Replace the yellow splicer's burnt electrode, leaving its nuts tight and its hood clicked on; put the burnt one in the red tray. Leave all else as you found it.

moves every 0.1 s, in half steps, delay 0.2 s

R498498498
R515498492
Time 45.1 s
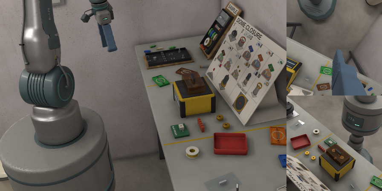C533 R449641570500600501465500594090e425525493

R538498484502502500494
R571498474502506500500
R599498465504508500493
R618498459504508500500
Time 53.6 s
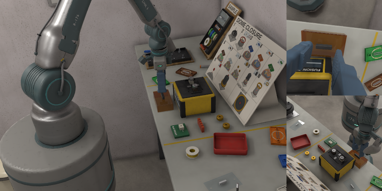C533 R503681554502599511513489599044e460540508

R567464458505614495500
R572474452503614494491
R574482450501614494500
R577488447499614494500
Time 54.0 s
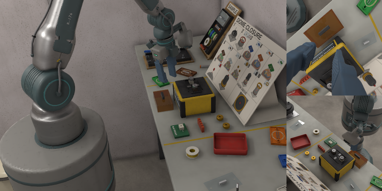C533 R515669547512599510579485560038e457535500

R579496445499610494500
R568504452499590494500
R548512465497562494500
R524512481496534496500
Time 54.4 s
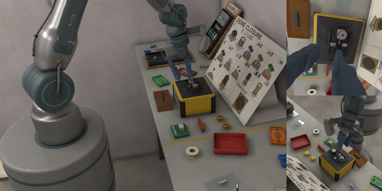C533 R531667536518598498597482487029e462537498

R507506493498514498500
hold
R498498498
hold
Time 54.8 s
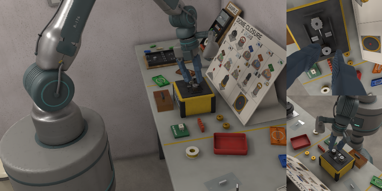C533 R537669532519598491589479458029e467540499

R498502498500500500496
R498518498
R498534500
R498536500
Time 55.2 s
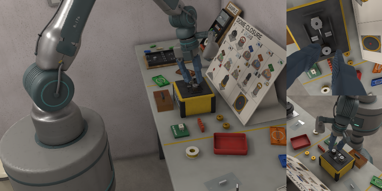C533 R537669532519598491589479458029e467541500

R496524500
R496510500
R496502500500500500475
hold
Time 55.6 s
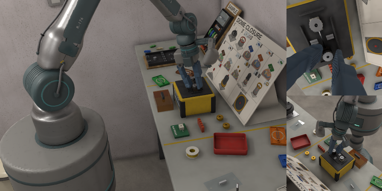C533 R537676532519598491588479458025e470544502

hold
hold
R500496498500494500500
R500496500502472500500
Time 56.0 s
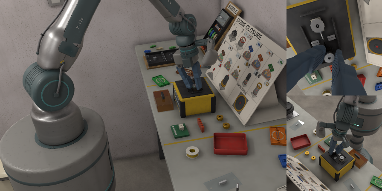C533 R537676532519598491588479458019e470544502

R500496502502446500500
R500496504502422500500
R499496506500408500500
R497496506500404500500
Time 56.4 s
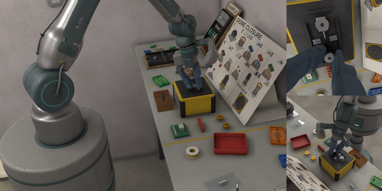C533 R537676532520598495595480475019e470543501

R497496506500404498500
R495496505502404498500
R493496505502404500500
R494496503500404498500
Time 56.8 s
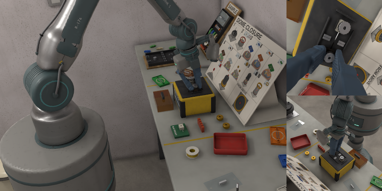C533 R537676534519598508591480537018e470542498

R492496503500400498500
R492496501502394498500
R490496501502388500500
R490496499502384500500
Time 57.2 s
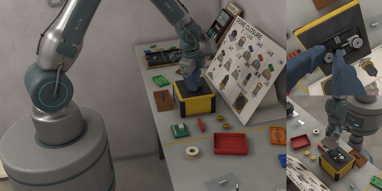C533 R536676536510598518548480585018e472542495

R490496497502382500500
R491496495502382498500
R493496493504382498500
R493496491504382500500
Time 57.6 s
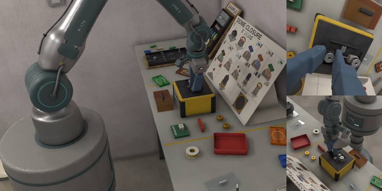C533 R533676536494598519474480594018e476545495

R495496491502382500500
R497496490502380500500
R499496490502380500500
R501496488502382502500
